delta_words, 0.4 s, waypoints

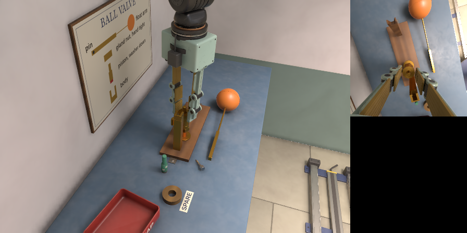R 39 524 686, 0 100 0, 73 0 -68, 44. Camera 645, 1 63 78, 100 -2 0

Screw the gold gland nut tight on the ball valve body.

R up 1 ccw 39 open 1
